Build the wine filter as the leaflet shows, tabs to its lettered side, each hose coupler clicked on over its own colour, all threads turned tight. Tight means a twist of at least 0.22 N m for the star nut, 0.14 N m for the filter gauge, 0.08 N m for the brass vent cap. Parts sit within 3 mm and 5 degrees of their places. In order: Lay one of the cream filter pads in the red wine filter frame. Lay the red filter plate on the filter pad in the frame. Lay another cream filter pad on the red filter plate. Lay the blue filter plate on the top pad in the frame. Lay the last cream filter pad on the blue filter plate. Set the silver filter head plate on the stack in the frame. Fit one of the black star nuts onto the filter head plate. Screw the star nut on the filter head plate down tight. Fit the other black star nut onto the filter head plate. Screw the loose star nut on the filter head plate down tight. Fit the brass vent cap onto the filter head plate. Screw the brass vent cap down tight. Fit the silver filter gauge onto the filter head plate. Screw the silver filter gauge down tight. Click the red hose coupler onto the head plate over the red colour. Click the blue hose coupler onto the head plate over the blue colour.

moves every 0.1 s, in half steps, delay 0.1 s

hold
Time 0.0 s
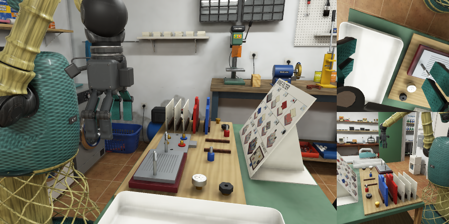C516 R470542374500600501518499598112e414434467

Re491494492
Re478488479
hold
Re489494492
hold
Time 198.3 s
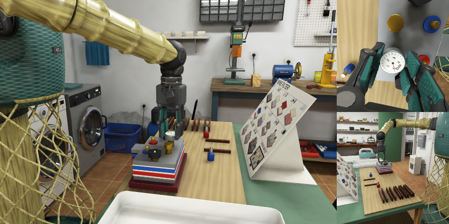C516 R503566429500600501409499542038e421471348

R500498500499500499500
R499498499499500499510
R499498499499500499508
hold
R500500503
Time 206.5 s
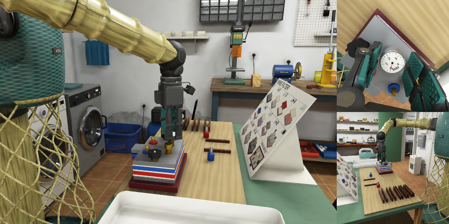C516 R503566429500600500535500406046e422469348

R499498501500396500500
R500500500499396501500
R500500500499398501500e501498501
R500500503499398501500
R499500501500396500500e497504497
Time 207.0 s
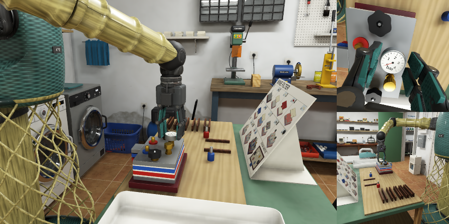C516 R503567429500600500594500467046e422468348

R500498500500396500500
R500500500499396501500
R500500503499398501500e503496503
R500498503499398501500
R499498501499396501500e499502499
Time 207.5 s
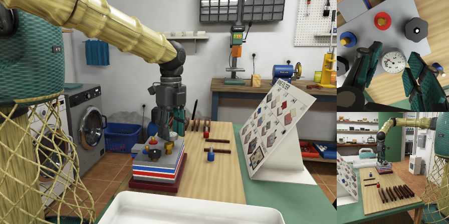C516 R503567429500600500575500567046e422468349

R500498500500396500500
R500500500500410500483
R501500501499448501500
hold
R500500500
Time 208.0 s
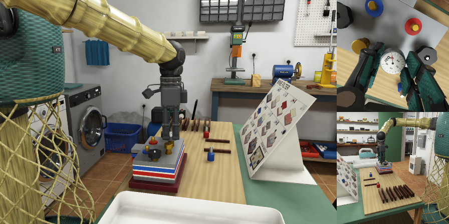C516 R503567429500600500503500600039e422467349

R500500500500514500500
R500500500500554500500e497504497
R500500500500588500500
R500500500501602499500
R500500500500604497500e497506497
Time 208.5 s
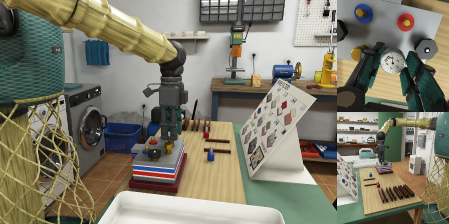C516 R503567429500600500537500593038e422468349

R500500500500604497500
R500500500501604499500
R500500500501604499500
R500500500500604497500e497504497
R500500500500604497500
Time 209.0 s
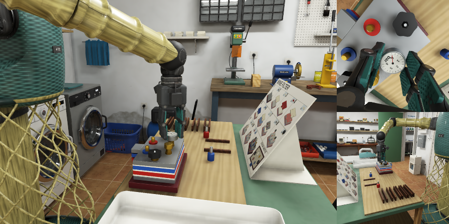C516 R503567429499600500598501521038e423468349

R500500500500606497500
R500500500500604497500e494506497
R500500500499604496500
R499500499499604496500
R500500500499604496500e496502496
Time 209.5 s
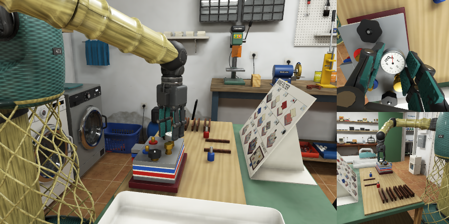C516 R503567429499600500571501430038e422469348

R500500500497604497500
R500500500499604499500
R500500500499604499500e497502497
R500500500499604499500
R500500500499604499500
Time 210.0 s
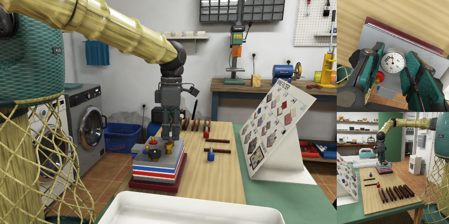C516 R503567429500600501481501402038e422470348

R500500500499604499500e499504499
R500500500499604499500
R500500500499604499500
R500500500499600499500
R500500500499584499500e497506497
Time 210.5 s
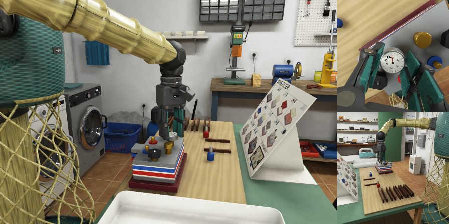C516 R503567429500600500408500460038e422470348

R500500500499562499500
R500500500500534500500
hold
R500500500500506500500
hold
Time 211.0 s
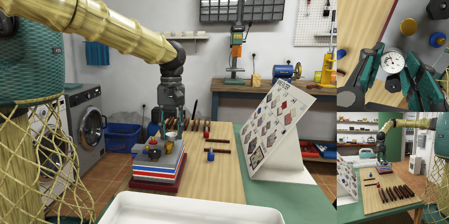C516 R503567429500600500400500504038e422471348

hold
R500500500500504500511
hold
hold
R499500501
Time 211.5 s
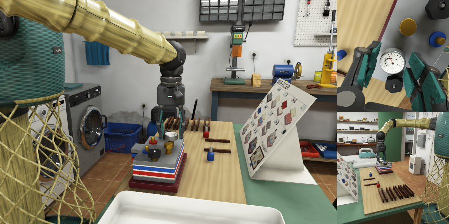C516 R503567429500600500400500506049e421471348

R500496503
R500476503
R504460513500498500497
R522460544500494500500
R538472576500488500496
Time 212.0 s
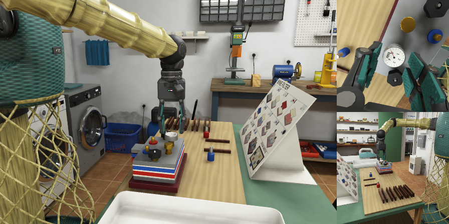C516 R503562430500600500400500505047e421469348

R550490595499486501500e579498562
R554504602499486501497e582508568
R553514601500486500500e580512575
R553518601501484499496e576512579
R551522600501484499500e571518580
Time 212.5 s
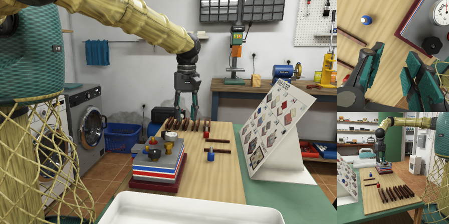C516 R517561456499600500400499492037e442468365

R553522601500486497500e569518587
R551530600499486499500e565520591
R551532600501484499500e559526591
R551530597501484499500
R548536594501486499500
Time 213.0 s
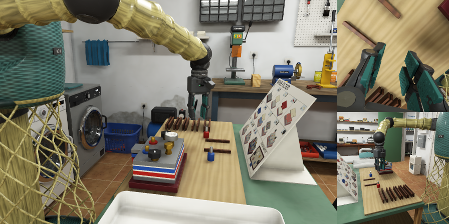C516 R530567481499600500402499479036e460474389

R544542587500486497500e540536586
R538542573500488497500e529536573
R523540545e518532548
R512532520501498499500
R503518503501498499500
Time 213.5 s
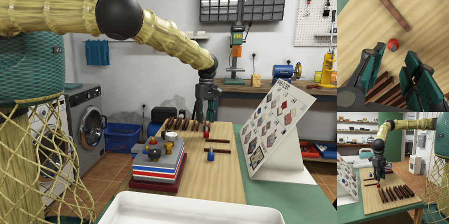C516 R540579502500600500405500468036e470482411

R500504500
hold
hold
R500510500
R500520500
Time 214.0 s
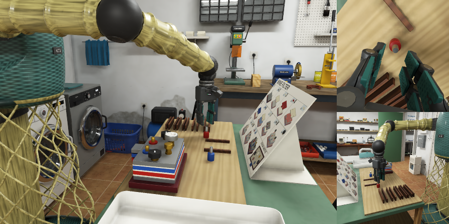C516 R541580503500600500405500468036e470484412

R500526500
R500526500
R499524501
R499520501
R500512500
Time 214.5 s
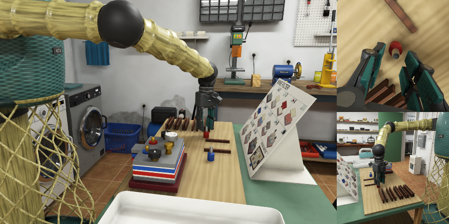C516 R541587503500600500405500467036e470488413

hold
hold
R499498501497500500464
hold
R501500501500500500500
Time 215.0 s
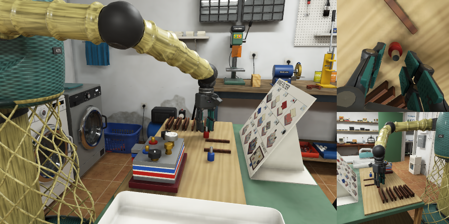C516 R541588503500600499405500468032e470488414

hold
hold
hold
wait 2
R496478499
R491456492
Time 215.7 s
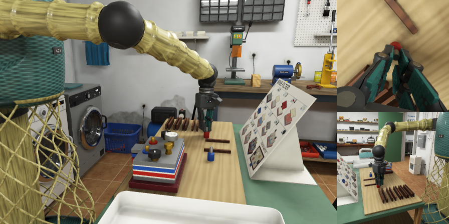C516 R541588502500600500405500468011e470488414

R475442471500496500500
R454440447500492500500
R439442427500490500500
R432448418500490503500
R429454418500490503500
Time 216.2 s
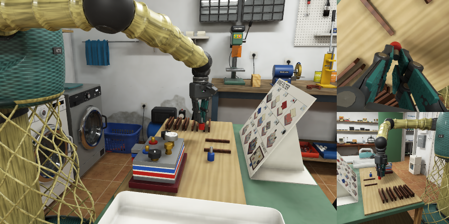C516 R532574492502600500407501463011e465478399

R429458418500490503500e440474403
R427460415499490501500e436478408
R426464412499492501500
R425468413500492503500
R428466413500490503500
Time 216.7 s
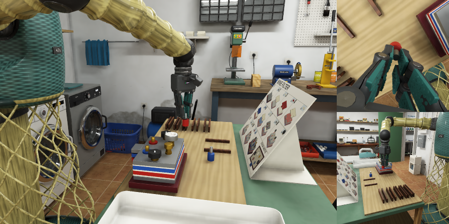C516 R513563469501600500411501455011e448469373

R425474413497490503500
R425480413497490503500e412492421
R429490418499490501500
R437498425499492501500
R454506444499494501500
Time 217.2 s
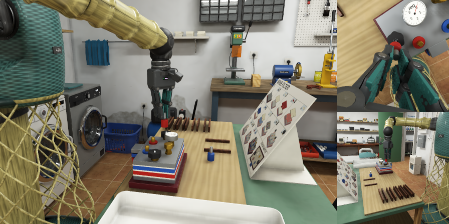C516 R495556448501600500415501448011e426466351

R470512465
R486510483500498503500
hold
hold
hold
